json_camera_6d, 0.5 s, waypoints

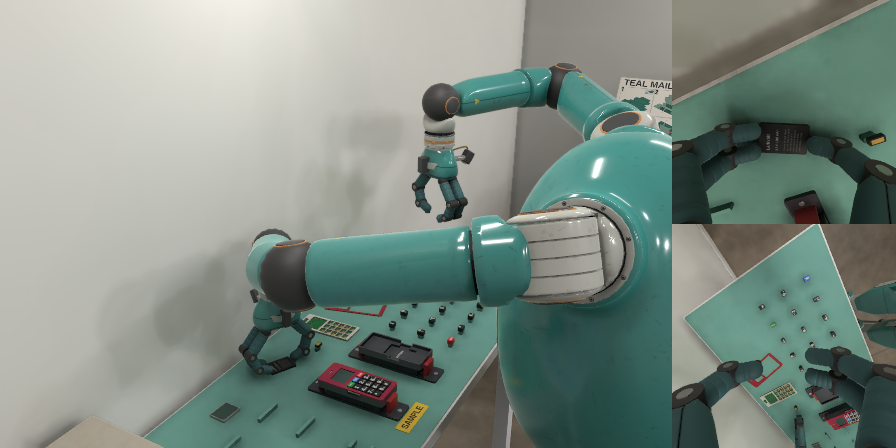R 202 -15 1464, 1 93 38, 52 32 -79, 40, tips 0 -29 129, 12 28 130, -12 28 130. L -102 260 1329, 2 92 38, 84 -22 49, 43, tips 0 31 130, 12 -30 131, -12 -30 131. Base. Camera 1555, -2 -92 -39
{"right": {"position": [0.202, -0.015, 1.464], "rotation": [0.856, -0.203, 0.476, 0.517, 0.318, -0.794], "gripper": 0.040, "thumb": [0.000, -0.029, 0.129], "index": [0.012, 0.028, 0.130], "middle": [-0.012, 0.028, 0.130]}, "left": {"position": [-0.102, 0.260, 1.329], "rotation": [-0.538, -0.312, 0.783, 0.843, -0.224, 0.489], "gripper": 0.043, "thumb": [0.000, 0.031, 0.130], "index": [0.012, -0.030, 0.131], "middle": [-0.012, -0.030, 0.131]}, "base": [0.000, 0.000, 0.000]}

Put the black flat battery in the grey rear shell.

{"right": {"position": [0.202, -0.015, 1.464], "rotation": [0.858, -0.202, 0.472, 0.513, 0.316, -0.798], "gripper": 0.041, "thumb": [0.000, -0.029, 0.129], "index": [0.012, 0.028, 0.131], "middle": [-0.012, 0.028, 0.131]}, "left": {"position": [-0.095, 0.239, 1.321], "rotation": [-0.538, -0.312, 0.783, 0.843, -0.225, 0.489], "gripper": 0.028, "thumb": [0.000, 0.025, 0.128], "index": [0.012, -0.027, 0.130], "middle": [-0.012, -0.027, 0.130]}, "base": [0.000, 0.000, 0.000]}
